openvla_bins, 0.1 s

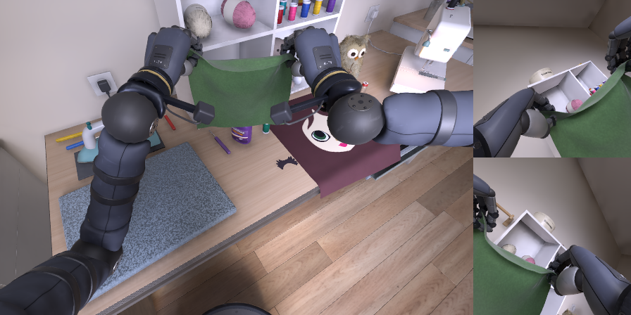R 107 -208 469, -18 -30 94, -11 -94 -32, 0, tips 17 48 121, 22 59 126, 4 53 124, -13 51 122, -27 53 109. L -85 -210 470, 20 -29 93, -13 94 32, 0, tips 15 -49 120, 20 -58 126, 4 -54 124, -13 -52 122, -27 -53 110. Base. Head 0 50. Camera 1367, 0 -64 -77

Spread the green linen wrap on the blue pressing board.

128 128 128 128 128 128 0 128 128 128 128 128 128 128 128 128 128 128 128 128 127 128 128 128 128 128 128 128 0 128 128 128 128 128 128 128 128 128 128 128 128 128 128 128 128 128 140 128 128
